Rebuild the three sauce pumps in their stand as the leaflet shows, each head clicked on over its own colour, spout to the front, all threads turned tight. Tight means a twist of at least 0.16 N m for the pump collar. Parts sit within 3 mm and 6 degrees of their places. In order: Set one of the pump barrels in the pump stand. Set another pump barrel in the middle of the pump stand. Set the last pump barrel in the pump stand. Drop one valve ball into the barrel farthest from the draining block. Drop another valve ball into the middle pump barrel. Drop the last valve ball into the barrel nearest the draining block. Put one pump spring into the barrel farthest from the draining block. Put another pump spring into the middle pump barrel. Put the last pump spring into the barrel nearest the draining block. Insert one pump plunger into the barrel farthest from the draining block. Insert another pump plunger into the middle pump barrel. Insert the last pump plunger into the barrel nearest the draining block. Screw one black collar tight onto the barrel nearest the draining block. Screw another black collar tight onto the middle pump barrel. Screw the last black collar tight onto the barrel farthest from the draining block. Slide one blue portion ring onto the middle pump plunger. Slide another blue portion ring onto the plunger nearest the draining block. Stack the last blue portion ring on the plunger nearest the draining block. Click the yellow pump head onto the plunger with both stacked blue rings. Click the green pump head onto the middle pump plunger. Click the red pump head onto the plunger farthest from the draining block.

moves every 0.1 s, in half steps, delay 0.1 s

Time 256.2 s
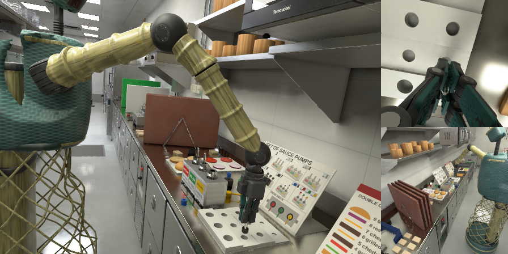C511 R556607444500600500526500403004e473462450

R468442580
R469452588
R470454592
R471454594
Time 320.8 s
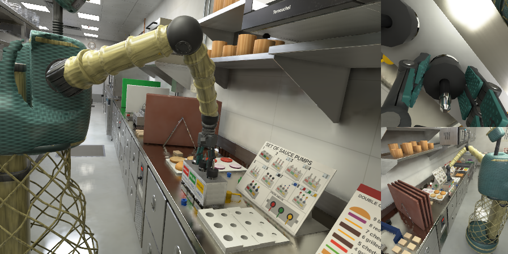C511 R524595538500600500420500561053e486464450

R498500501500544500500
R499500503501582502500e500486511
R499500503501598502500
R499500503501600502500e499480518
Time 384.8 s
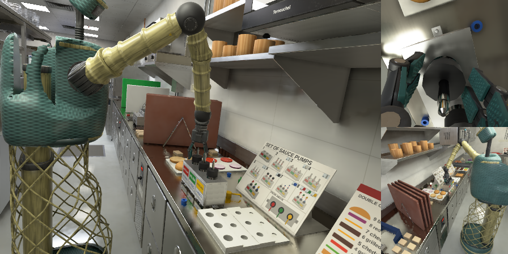C511 R516596560499600500599501487066e488441495

R499498503501394497500
R498498501500398500500e502532458
R498500501500398500500
R500500500502396499500e502526467
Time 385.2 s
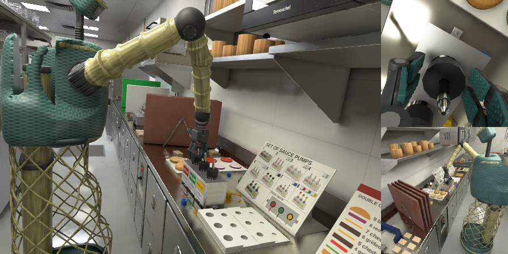C511 R516596560499600500579501561066e489448486

R500500500501396497500e501524470
R499500503501410497500
R498500501500450500500
R499498503500484500500
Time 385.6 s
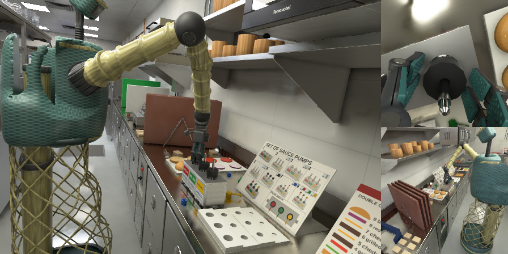C511 R516596560500600500521500598066e489454480

R499498503500498500500
hold
R500500500
R500500500500498500500
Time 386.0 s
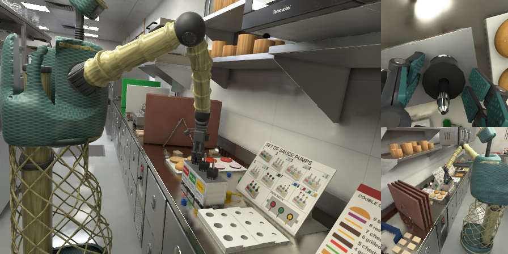C511 R516596560500600500518500598066e489454480

R498500501500492500500
R498498501500488500500
hold
hold
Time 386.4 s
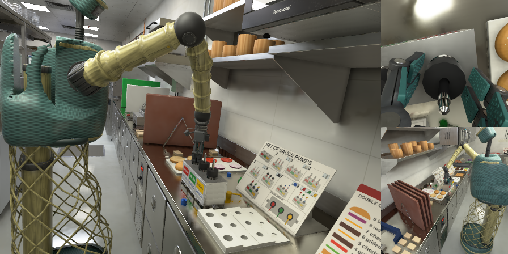C511 R516596560500600500513500599066e489454479

R498500501500500500474
hold
hold
hold
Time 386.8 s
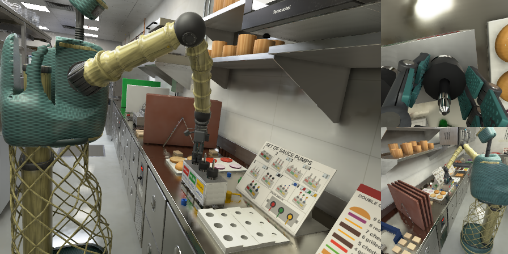C511 R516596560499600500513500599053e489454479

R500500500502502499500e499506492
R500500500500530500500e499500498
R500500500500572500500
R498500501500598500500e498478522
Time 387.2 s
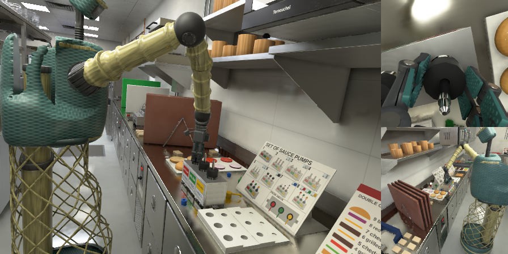C511 R516596560500600500529500596052e489454479

R499500503498604501500
R498500501499606503500e499476530
R498500501499606503500
R500500500499606503500e498472538
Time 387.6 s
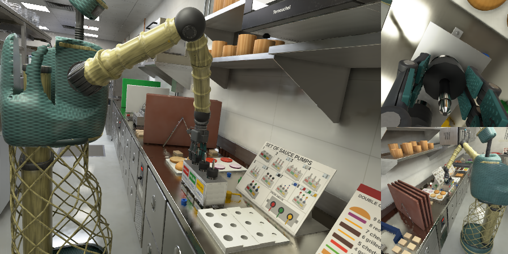C511 R516596560500600501588499548052e489449485

R498500501499608503500
R498500501497608503500e499474546
R500500500498606505500
R500502500500604504500
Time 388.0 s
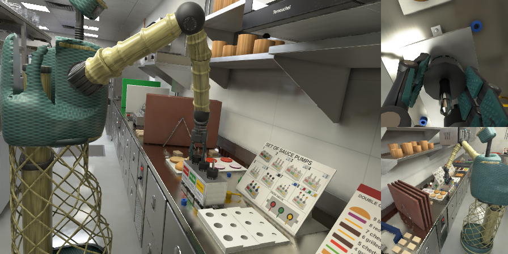C511 R516596560501600500595499469052e488441495

R500500500500606504500
R500500500499608503500e493472563
R500502500499608503500
R500502500499606503500
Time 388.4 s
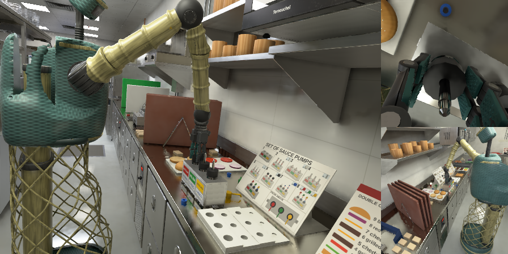C511 R516596560500600500543500410052e487434509

R500502500499604503500
R500502500499606503500e489480569
R500502500499606503500
R499502498498608501500e489488565
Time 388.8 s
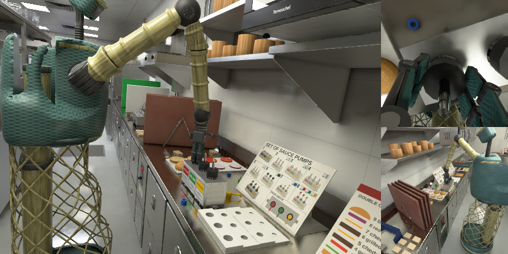C511 R516596560500600501466500406052e484428525

R499502498498606501500
R501502497498606501500
R501502497496606502500
R501502497497606503500
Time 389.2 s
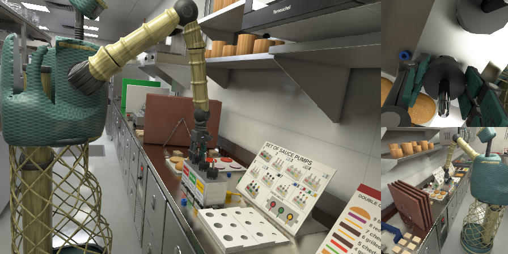C511 R515596560500600501409501460052e481426538

R501502497497606503500
R501502497499590503500
R501502497499564503500e495502526
R501502497499546503500
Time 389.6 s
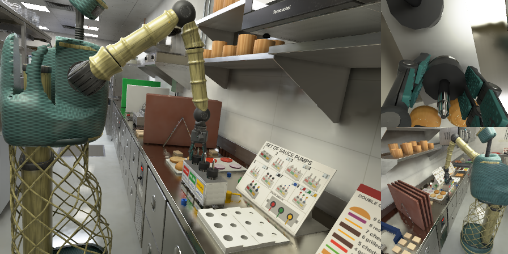C511 R515596561500600501404500529053e479425549

R504502498500538500500
R503502497499528498500
hold
hold
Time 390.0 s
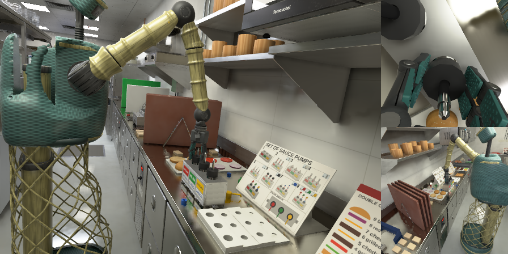C511 R515596560500600501412499548052e479425551

R504502498498504501516
hold
hold
hold
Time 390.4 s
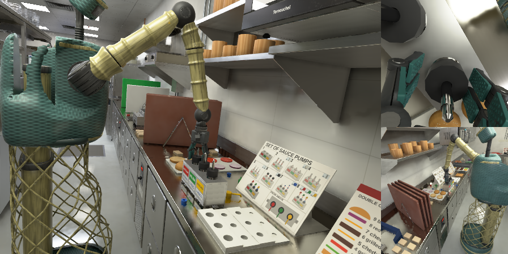C511 R516597560499600500413499550068e479426552

R497498503
hold
hold
hold
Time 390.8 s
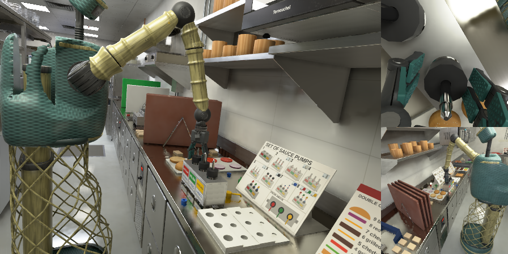C511 R516597560499600500413499550068e478425553

hold
R497498499
hold
R498498501
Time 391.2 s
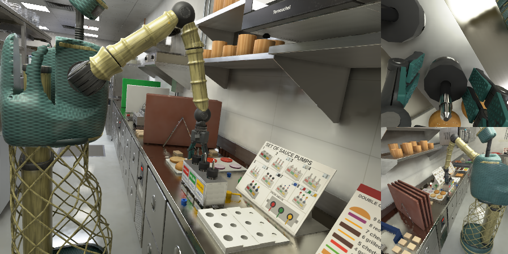C511 R516597560499600500413499550068e478425553

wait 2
R500494500
R500464500
R500432500e455448486
R500408504499502498500e440434485
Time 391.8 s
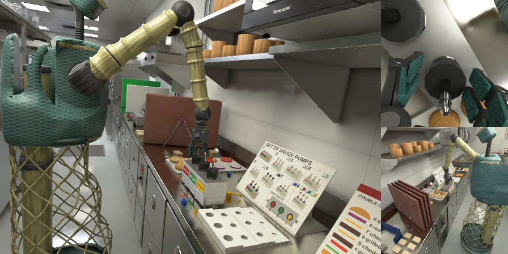C511 R516593560499600500413499550068e476423552

R506406510500506500494e439440494
R531450533500514500500e473480524
R557506555498522501486e512526551
R565550564499530503500e540560568
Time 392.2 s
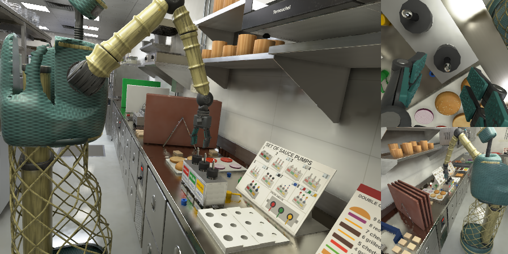C511 R518576563501600501416500555062e466412552

R560570562501534502496e547572569
R547582552500536500500e550580564
R536588541499538498500
R528596532501536497500
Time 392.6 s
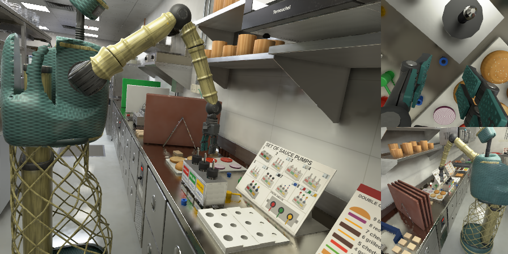C511 R531590576499600500432499573049e475427566

R522598523501530497500
R513590512501522497500e532576541
R504570505499516498500e523560530
R498538501e513532512
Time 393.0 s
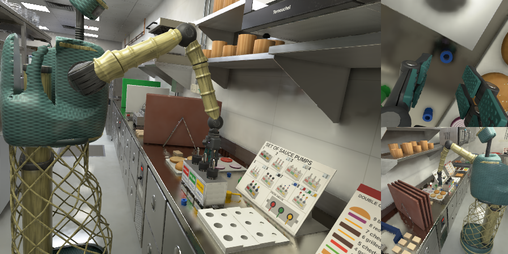C511 R536610582499600500450500587049e483445577

Re506510500
R499500498502500499500
hold
hold
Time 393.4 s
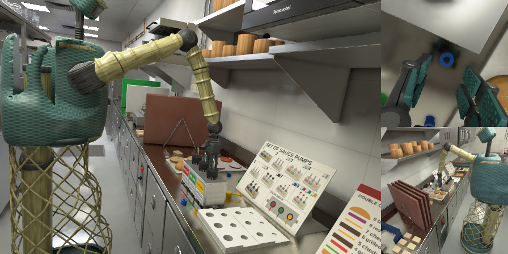C511 R536615582500600500453500588049e485449578

R501524502
R501548502
R501558502
R503548501
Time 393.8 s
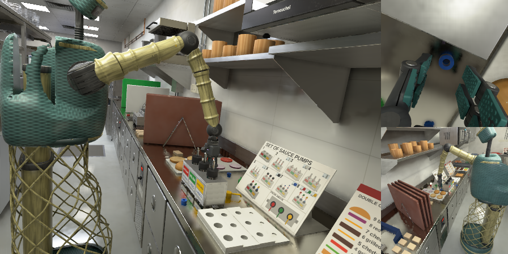C511 R536620582499600500453500588049e488453578

R500526500
hold
R496498502
hold
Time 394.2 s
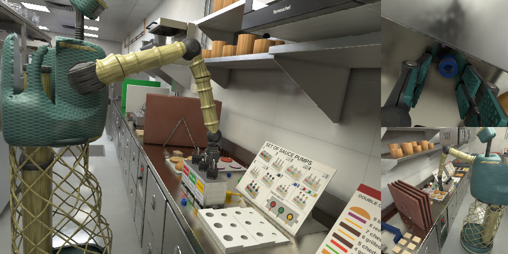C511 R537627582499600500453500588049e490459579

hold
R501502502
R501502502500500500463
hold
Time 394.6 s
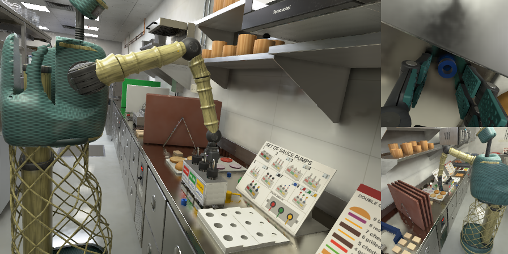C511 R537627582500600500453500588049e490459579

hold
hold
hold
hold
R499468498
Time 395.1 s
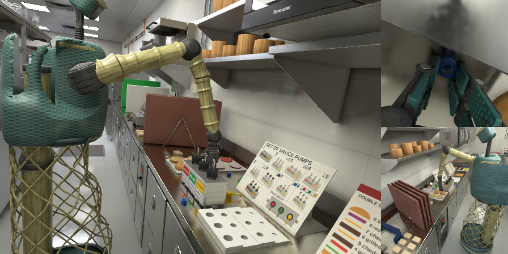C511 R537627582500600500453500588025e490459579

R503432497
R509408494
R510402492
R516402491
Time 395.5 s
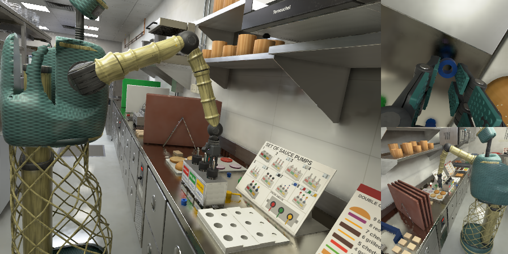C511 R537615581500600500453500588025e486449578

R520404490e461436490
R517418489e470448489
R511438491e475462493
R507466495e486480497
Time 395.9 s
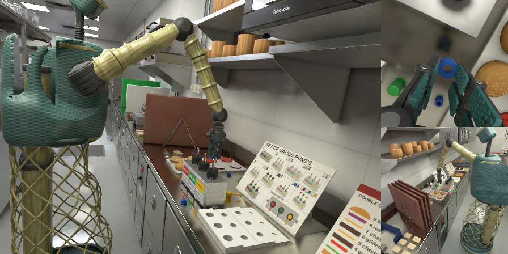C511 R541595579500600501453499588025e478436576

R502490499e496496500
hold
hold
hold
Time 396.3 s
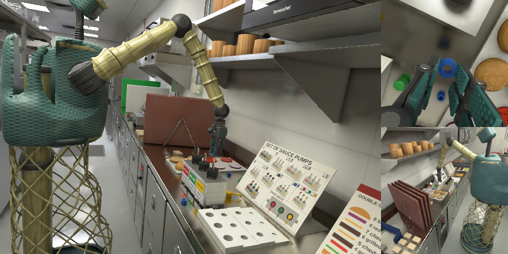C511 R542591579499600500453500588025e476433575

B505500490
B513500473
R504502498 B521499457
R505504496 B527499445
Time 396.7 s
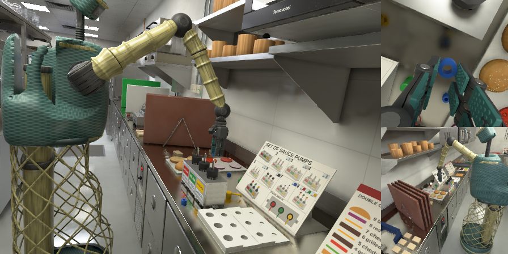C511 R544590573500600500457500590025e478433572

R502504495 B528499442
R499500498 B527499444
B522499453
B515499469
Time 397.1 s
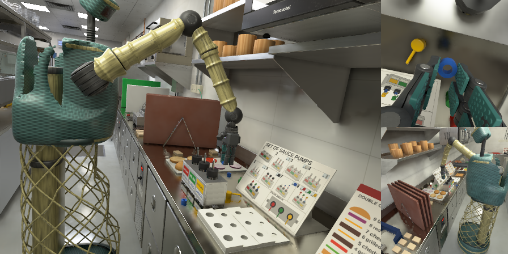C511 R553591542499600501472499596025e488433552

R497498503 B507500486
R499496507
hold
hold
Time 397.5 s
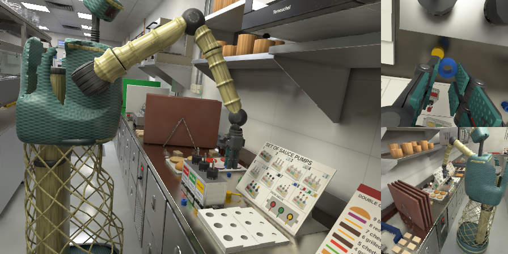C511 R555591532499600501478499598025e490433546

hold
R497496499500498500500
R478474509500486500500
R457446517500470500500
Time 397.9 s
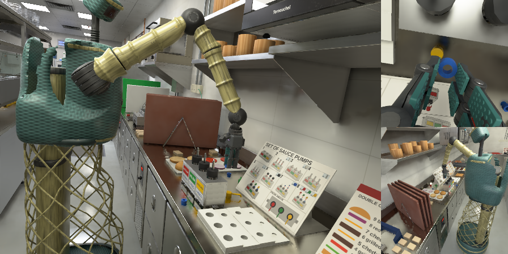C511 R555590532500600500477500597025e490433546

R443428523500454500500
R437422526500440500500
R428428525501434502500
R422442521501434502500e437434463
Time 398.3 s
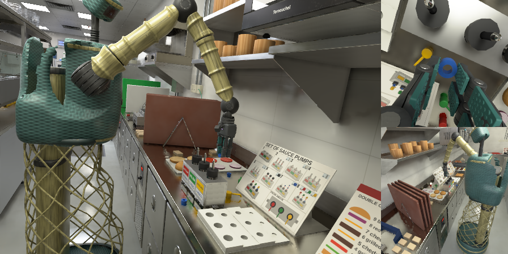C511 R543577537501600500447500585025e478418544

R425480517501444502500e462460464
R434514514501456502500e489488472
R462534507501474502500e509508485
R488532503e519514494
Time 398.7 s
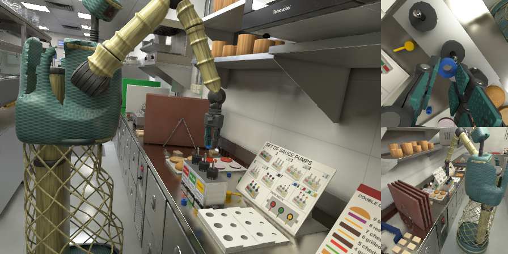C511 R527571540500600500417500556025e469409537

R500518500500498500500e514512498
Re506504498
hold
R498500501
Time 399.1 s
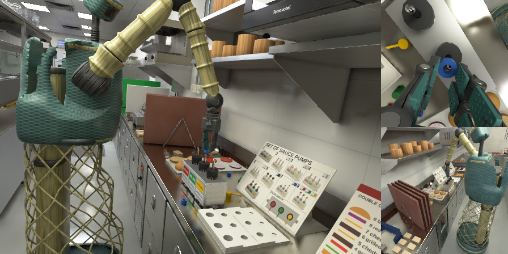C511 R526576540500600500415500552025e472411537

hold
R498510505
R496516506498500501500
R496518506
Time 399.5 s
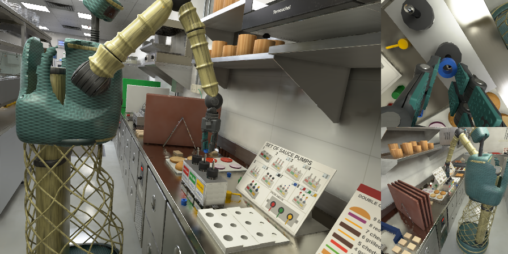C511 R526577541500600500415500552025e472412537

R499516503
hold
R500502500
hold
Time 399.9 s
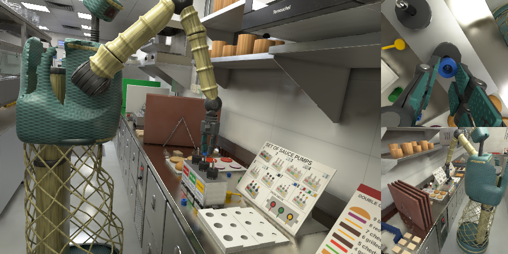C511 R525580541500600500415500552025e474414539

hold
R499500503
R498502501
R498504501
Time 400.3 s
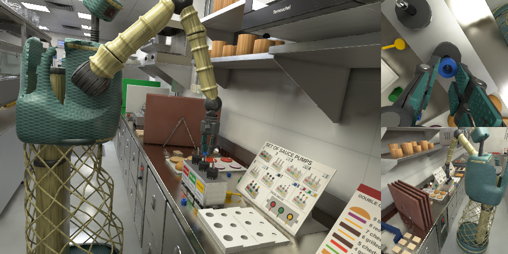C511 R525580542500600500415500552025e474414539

R498506501
R500508500
R500508500
R500506500
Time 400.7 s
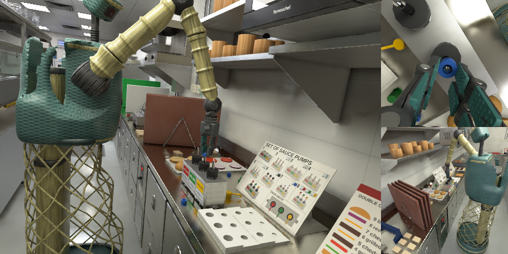C511 R525581541500600500415500552025e475415539

hold
hold
hold
hold
hold
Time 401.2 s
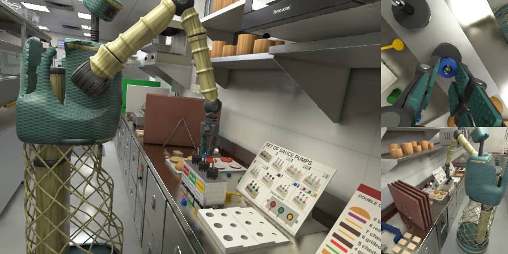C511 R525582541500600500415500552025e476415539

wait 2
R500516500
R500532500
R500538500
R502534499500500500513
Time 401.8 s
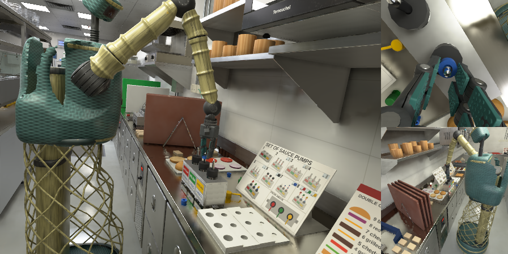C511 R525585541500600500415500552025e478418539

R500520500
hold
hold
R498498501
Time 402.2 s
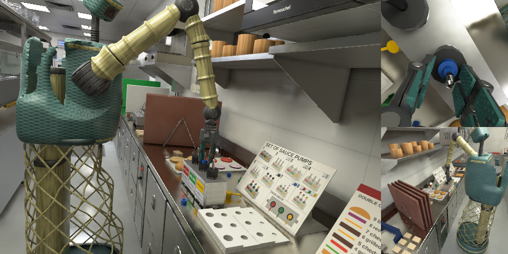C511 R525590541500600500415500552038e482421539

hold
hold
R500468500
R498436496e457454485
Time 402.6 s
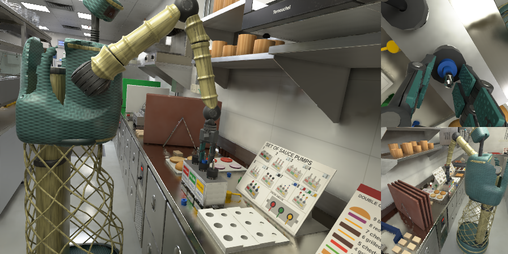C511 R525590541499600500415500552038e482421539

R488424481500492500500e448444467
R476436462500482500500e452450455
R464470439500472500500e471468438
R458504422501464502505e491490424
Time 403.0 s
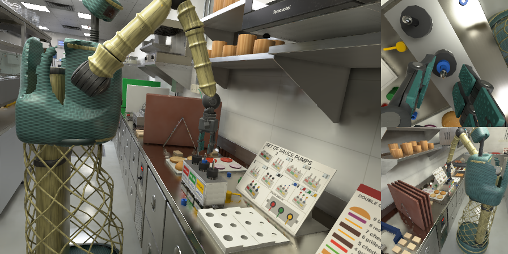C511 R522575535500600500410501544038e471410533

R454528419501456502500e506506420
R453540422500452500505e514518423
R458556433500450500500e529532434
R461568447498450501500e542546449
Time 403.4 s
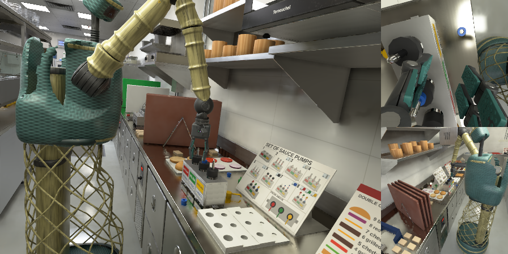C511 R512582518500600501401500512047e472411516

R465576451498450501500e549554461
R468582453500452500500
R473586459500456500500
R476586469499462498500
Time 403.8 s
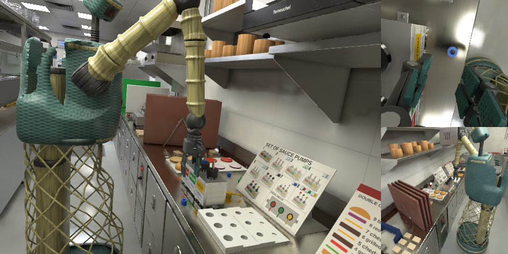C511 R505600507499600500403499475047e482422505

R486576482499470498500
R493558494500482500500
R496532500500492500500
R498510501
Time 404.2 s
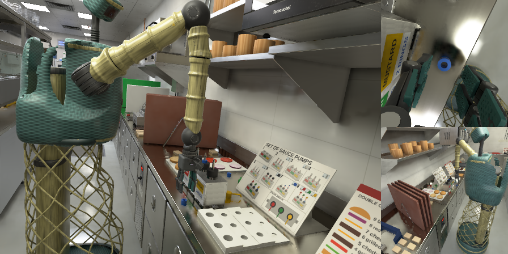C511 R502615503499600500410499457047e493437504

hold
hold
hold
R501524502
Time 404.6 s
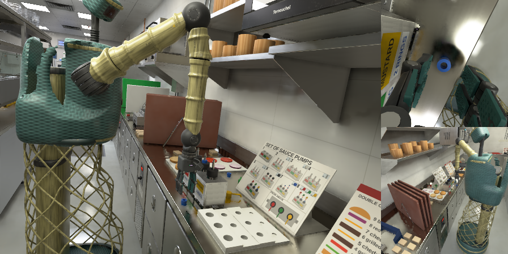C511 R502615504500600500410500456047e494438504

R499548503
R499556503
R501548502
R498526501
